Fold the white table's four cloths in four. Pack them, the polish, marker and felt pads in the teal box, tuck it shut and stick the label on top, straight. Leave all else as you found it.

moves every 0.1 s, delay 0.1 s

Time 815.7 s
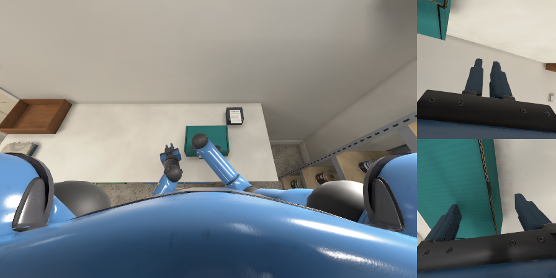C563 R490696332500597525499525403094e542650258 L444681331471553580406500466017e430643211 E500563

R507486500502500500500
R505491500
R502497500
hold
hold
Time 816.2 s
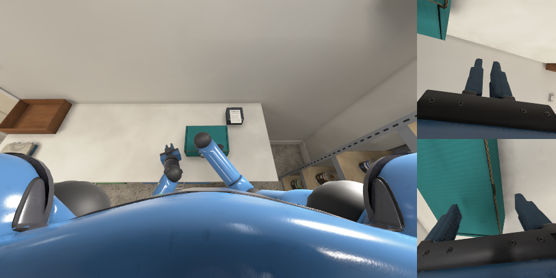C563 R493690332500596527499527404094e543650256 L444681331471553580406500466017e430643211 E500563

B500497500
B500487500
B500474500
B500462501
B500455501
B500451501
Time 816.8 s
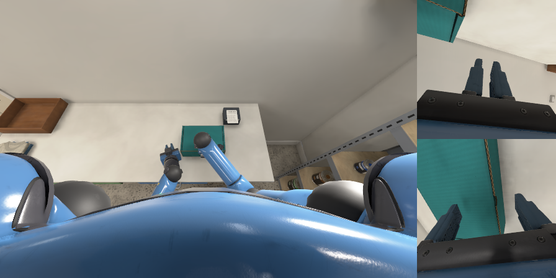C563 R494690332501596527500527404094e546650256 L445682331472553580406501466017e433643211 E500563

B500453500
B500459500
B500469501
B500481501
hold
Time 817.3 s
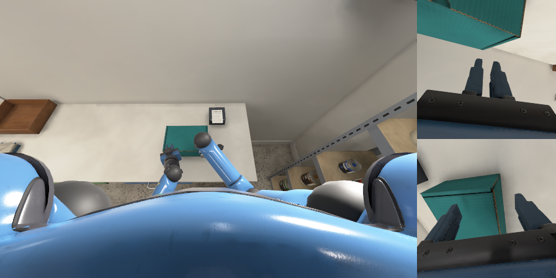C563 R492690332500596527499527404094e541650256 L443681331471553580406500466017e428643211 E500563

hold
hold
hold
hold
hold
